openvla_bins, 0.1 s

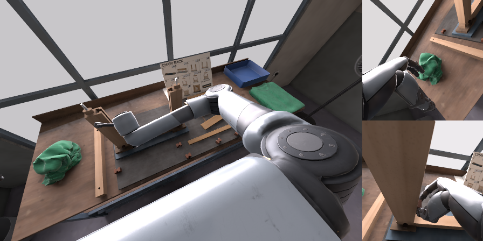R -308 45 625, -41 62 67, -14 -77 63, 6, tips 16 32 123, 25 63 124, 6 45 63, -14 43 56. L -655 238 393, -11 72 68, 13 69 -71, 80, tips 17 1 123, 28 -94 125, 6 -95 125, -17 -95 121. Base. Head -24 55. Camera 742, 0 -57 -82

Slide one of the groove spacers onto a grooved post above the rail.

128 136 139 128 128 128 0 128 128 128 128 128 128 128 128 128 128 128 128 128 128 128 128 128 128 213 128 128 128 128 128 128 128 128 128 128 128 128 128 128 128 128 128
